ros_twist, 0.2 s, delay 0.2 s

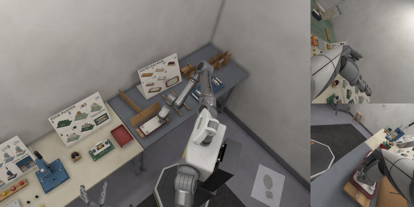R 391 -302 57, 0 0 -100, 29 96 0, 13, tips 16 35 134, 25 63 135, 6 66 135, -11 47 60. L 508 451 488, 57 -81 17, -82 -57 2, 104, tips 9 10 133, 25 -112 135, 7 -113 135, -11 -113 131. Base. Camera 146 596 1735, 19 -51 -84, -91 -41 4

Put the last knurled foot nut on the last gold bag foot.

right_twist: {linear: {x: 0.001, y: -0.003, z: -0.013}, angular: {x: 0.00, y: 0.00, z: 0.00}}
right_gripper: {position: 0.000}
right_thumb: {thumb_x: 0.000, thumb_y: 0.000, thumb_z: 0.000}
right_index: {index_x: 0.004, index_y: 0.005, index_z: -0.002}
right_middle: {middle_x: 0.000, middle_y: 0.000, middle_z: 0.000}
right_ring: {ring_x: 0.000, ring_y: 0.000, ring_z: 0.000}
left_twist: {linear: {x: 0.000, y: 0.000, z: 0.000}, angular: {x: 0.00, y: 0.00, z: 0.00}}
left_gripper: {position: 0.104}
left_thumb: {thumb_x: 0.000, thumb_y: 0.000, thumb_z: 0.000}
left_index: {index_x: 0.000, index_y: 0.000, index_z: 0.000}
left_middle: {middle_x: 0.000, middle_y: 0.000, middle_z: 0.000}
left_ring: {ring_x: 0.000, ring_y: 0.000, ring_z: 0.000}
cmd_vel: {linear: {x: 0.000, y: 0.000}, angular: {z: 0.00}}
